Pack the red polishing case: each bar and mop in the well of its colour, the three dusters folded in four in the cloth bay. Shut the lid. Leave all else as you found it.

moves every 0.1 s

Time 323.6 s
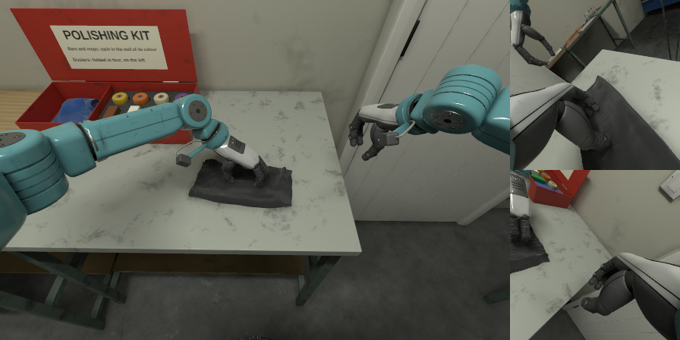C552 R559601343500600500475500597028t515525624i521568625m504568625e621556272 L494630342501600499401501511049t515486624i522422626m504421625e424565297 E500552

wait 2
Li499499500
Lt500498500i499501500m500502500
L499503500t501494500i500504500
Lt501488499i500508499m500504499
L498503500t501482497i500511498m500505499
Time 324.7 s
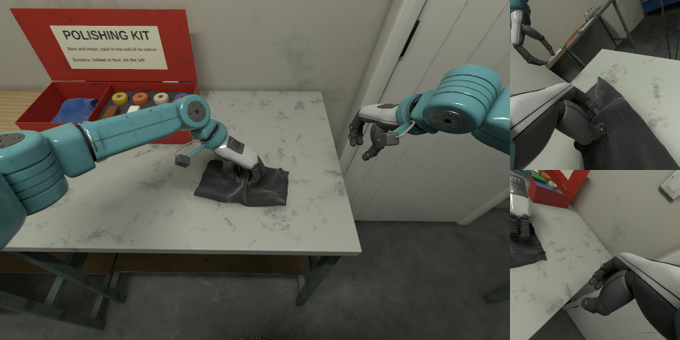C552 R559601343500600500475500597028t515525624i521568625m504568625e621556272 L493630342501600499401502511017t516465622i521436624m504431624e423565297 E500552

L497501500t500495499i500505499m500505499
Lm500504500
L498501500i500504500m500504500
L498501500t500497500i500504500
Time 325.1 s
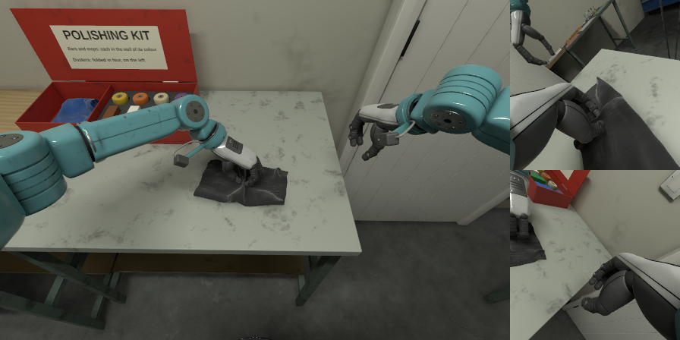C552 R559601343500600500475500597028t515525624i521568625m504568625e621556272 L493631342501600499401501511008t516462621i521441623m504436623e423565297 E500552

Lt500496500m500503500
L498501500t500495499i500504499m500503500
Lt500495499i500504499m500504500
L498501500i500505499
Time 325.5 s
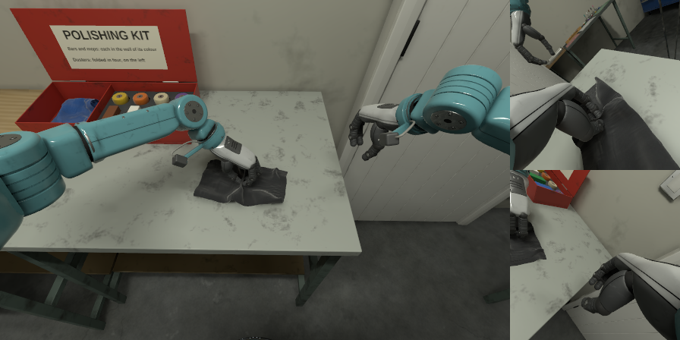C552 R559601343500600500475500597028t515525624i521568625m504568625e621556272 L492631342501600499401501511003t516459621i521443623m504439623e422565297 E500552

Lt500495499m500503500
L498501500i499505499
L497501500t500494499i499506499m500503500
Lt500494498
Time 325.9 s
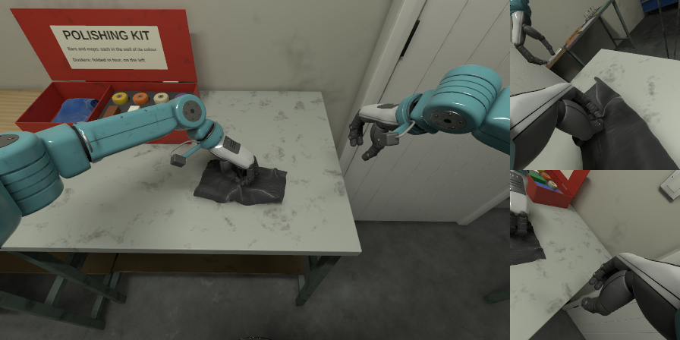C552 R559601343500600500475500597028t515525624i521568625m504568625e621556272 L491630342501600499401501511001t516458622i521443624m504442624e422565297 E500552

Li500507498m500503500
Lt501493497i500508497m500503499
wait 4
L500501500t501489496i499509497m501503499
L500499500
L500497500
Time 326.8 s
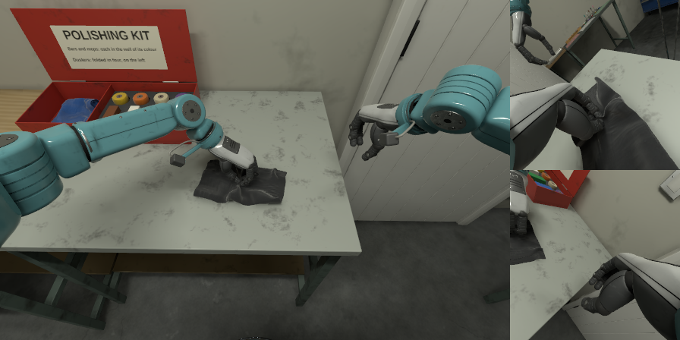C552 R559601343500600500475500597028t515525624i521568625m504568625e621556272 L491630342501600499401501511000t516458622i521444624m504443624e422565297 E500552

L500494501t501488496i500510496m500504499
L500492501
L500491500i499511496
L500491500t501487495
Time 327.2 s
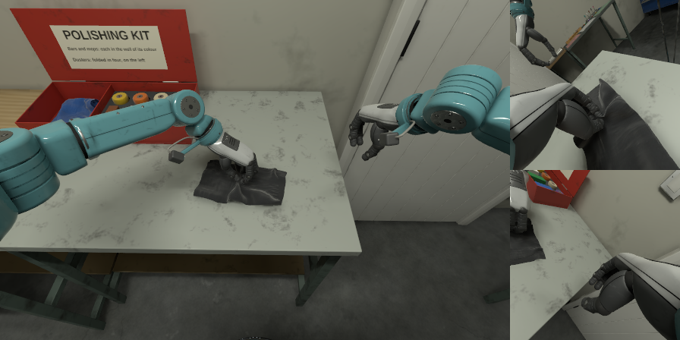C552 R559601343500600500475500597028t515525624i521568625m504568625e621556272 L491627342501600499401501511000t517458622i521444625m504444624e421563297 E500552

L500492500500500501500m500504498
L500492500i500512496
L500492500
L500491500
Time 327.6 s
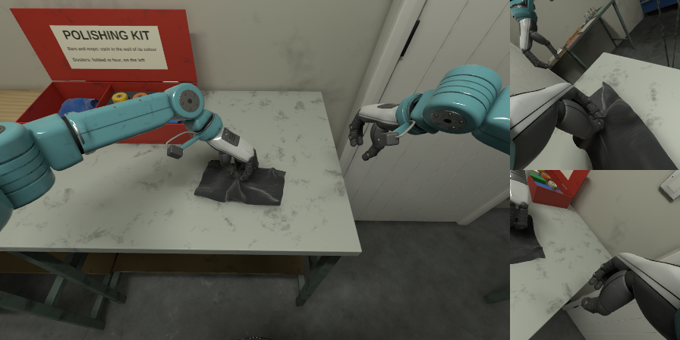C552 R559601343500600500475500597028t515525624i521568625m504568625e621556272 L491624342500600499401500511000t517458623i522444625m504444624e420562297 E500552

L500492500m500504498
L501492500t500486494
L501493500
L500494500
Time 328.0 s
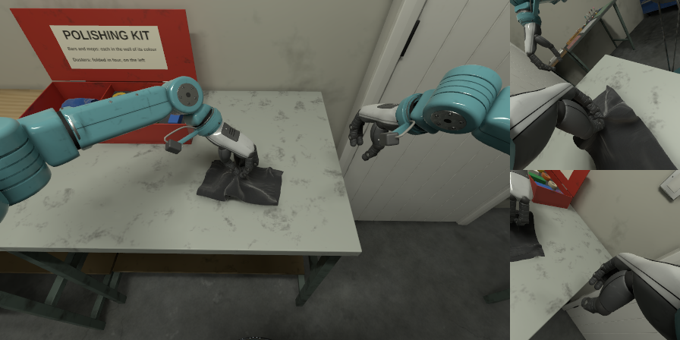C552 R559601343500600500475500597028t515525624i521568625m504568625e621556272 L491621342500600499401500511000t517459623i522444625m504445624e419560298 E500552

hold
L500498500
Li498512495
hold
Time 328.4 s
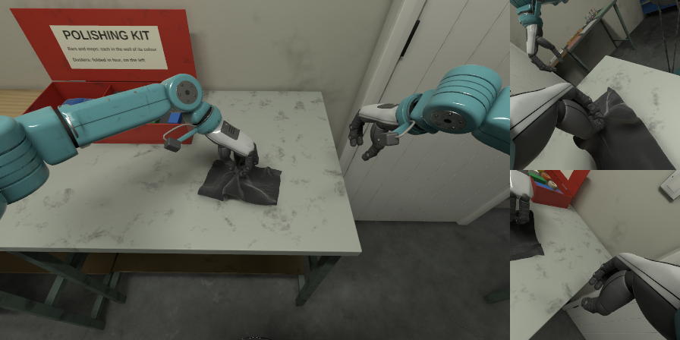C552 R559601343500600500475500597028t515525624i521568625m504568625e621556272 L491620342500600499401500511000t516458623i521444625m504445624e419560298 E500552

hold
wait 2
L500498500
L500496500
L500492500e497492501
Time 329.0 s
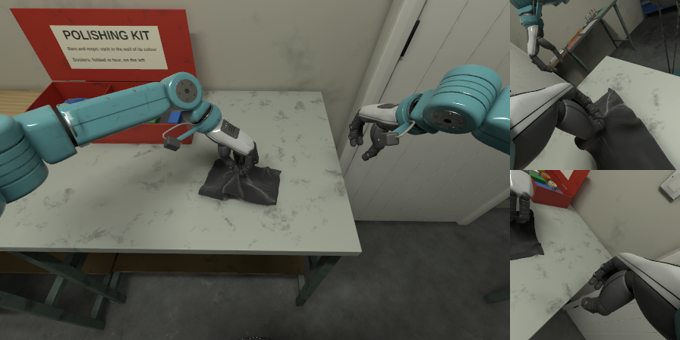C552 R559601343500600500475500597028t515525624i521568625m504568625e621556272 L491619342500600499401500511000t516458623i521444625m504445624e419559298 E500552

L500489500501499500500
L499487500
L499486499
L499485499
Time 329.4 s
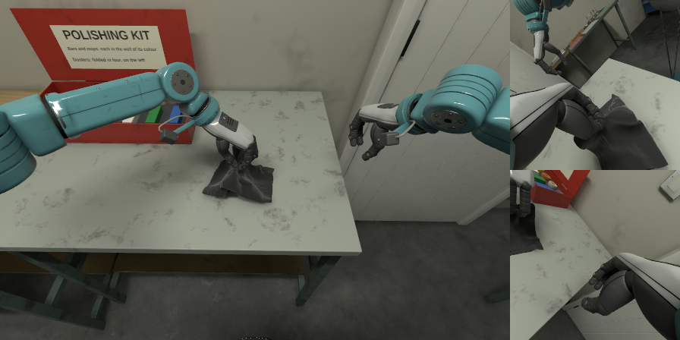C552 R559601343500600500475500597028t515525624i521568625m504568625e621556272 L491613342500600500401500510000t516458623i521444625m504445624e417556298 E500552

L500485500499499500500
L500486500
L500486500
L499486500
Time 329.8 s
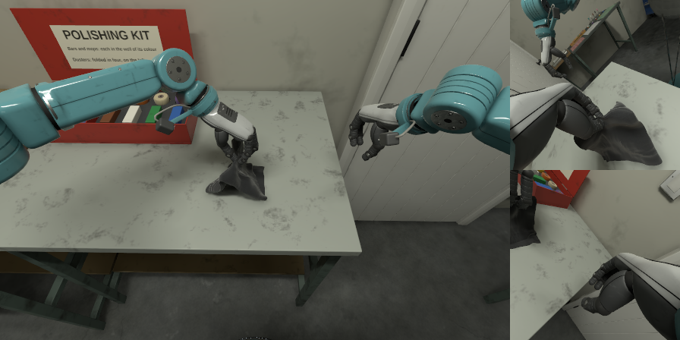C552 R559601343500600500475500597028t515525624i521568625m504568625e621556272 L491607342500600499400500509000t516458623i521444625m504445624e416553298 E500552

L499486500500499500500
L499486500
L500486499
L499486499
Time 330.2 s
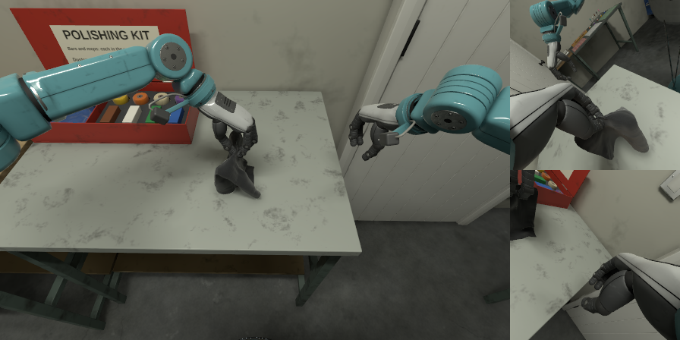C552 R559601343500600500475500597028t515525624i521568625m504568625e621556272 L490601341500600499400500509000t516458623i521444625m504445624e415550298 E500552

L498486499500499500500
L496487499500497500500e494489499
L495489499500494500500
L494492499500491500500
